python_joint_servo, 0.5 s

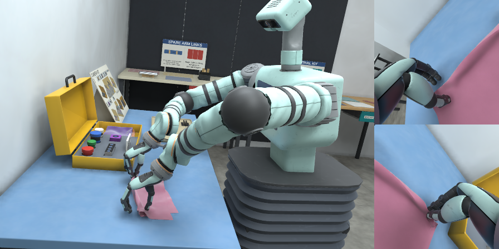R joints 69 25 -69 93 58 -96 106, 530 11 26, 0 -1 -100, 100 7 0, 0, tips 14 33 105, 20 41 105, 3 38 105. L joints 90 60 -108 114 53 -69 126, 508 198 17, 0 0 -100, -99 -12 0, 34, tips 13 -16 105, 18 -63 105, 3 -63 105. Torso joints 225. Base. Camera 521 972 488, -15 -95 -28, -99 13 11
right.servo_j([1.208, 0.445, -1.196, 1.620, 1.004, -1.678, 1.853])
right.gripper.move(0.000)
right.move_thumb(0.014, 0.033, 0.105)
right.move_index(0.020, 0.041, 0.105)
right.move_middle(0.003, 0.038, 0.105)
left.servo_j([1.567, 1.047, -1.877, 1.990, 0.928, -1.200, 2.207])
left.gripper.move(0.034)
left.move_thumb(0.013, -0.016, 0.105)
left.move_index(0.018, -0.063, 0.105)
left.move_middle(0.003, -0.063, 0.105)
torso.move(0.225)
base.move(0.000, 0.000, 0.000)

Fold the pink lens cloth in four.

right.servo_j([1.208, 0.444, -1.196, 1.619, 1.005, -1.677, 1.852])
right.move_thumb(0.014, 0.051, 0.098)
right.move_index(0.017, 0.032, 0.101)
right.move_middle(0.004, 0.033, 0.102)
left.servo_j([1.553, 1.039, -1.877, 1.978, 0.915, -1.195, 2.209])
